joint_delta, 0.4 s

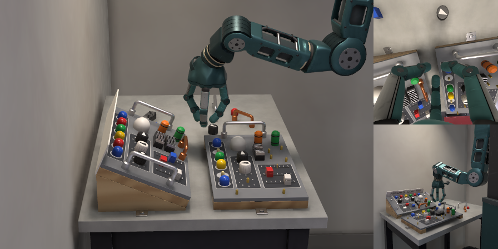R joints -31 -1 111 -29 -79 -135, 405 132 948, 4 0 -100, -96 27 -4, 23, tips 0 -20 151, 18 10 151, -17 10 151. Torso joints 826. Base. Camera -84 1463 1546, 34 -85 -40, -93 -38 1

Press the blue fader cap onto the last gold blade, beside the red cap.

R632605391604563339514t500493501i505503501m494504501 B500500500
